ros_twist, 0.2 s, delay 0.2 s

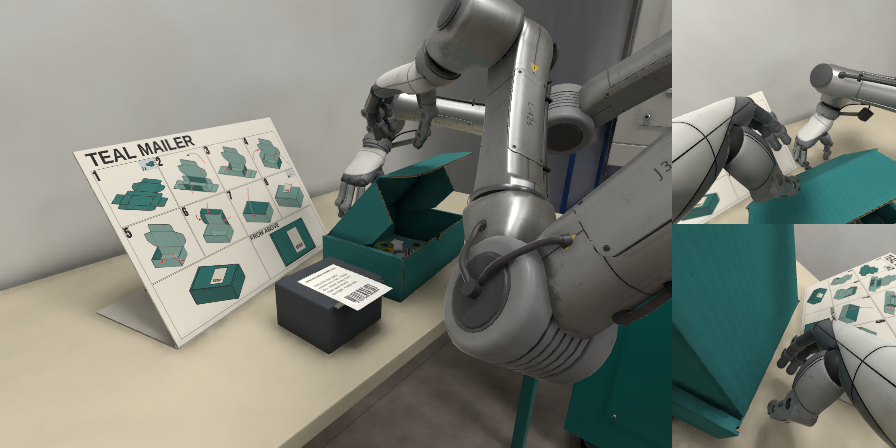R 716 -156 57, 0 0 -100, 5 100 0, 45, tips 14 20 134, 25 81 135, 7 81 135, -11 82 131. L 583 -62 261, 19 -39 -90, -97 8 -24, 45, tips 14 -20 134, 25 -81 135, 6 -81 135, -11 -82 131. Base. Camera 252 580 372, 56 -75 -36, -81 -59 -1

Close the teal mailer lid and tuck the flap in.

right_twist: {linear: {x: -0.002, y: 0.003, z: 0.002}, angular: {x: 0.00, y: 0.00, z: 0.00}}
right_gripper: {position: 0.045}
right_thumb: {thumb_x: 0.000, thumb_y: 0.000, thumb_z: 0.000}
right_index: {index_x: 0.000, index_y: 0.000, index_z: 0.000}
right_middle: {middle_x: 0.000, middle_y: 0.000, middle_z: 0.000}
right_ring: {ring_x: 0.000, ring_y: 0.000, ring_z: 0.000}
left_twist: {linear: {x: -0.002, y: 0.004, z: 0.000}, angular: {x: 0.00, y: 0.00, z: 0.00}}
left_gripper: {position: 0.045}
left_thumb: {thumb_x: 0.000, thumb_y: 0.000, thumb_z: 0.000}
left_index: {index_x: 0.000, index_y: 0.000, index_z: 0.000}
left_middle: {middle_x: 0.000, middle_y: 0.000, middle_z: 0.000}
left_ring: {ring_x: 0.000, ring_y: 0.000, ring_z: 0.000}
cmd_vel: {linear: {x: 0.000, y: 0.000}, angular: {z: 0.00}}
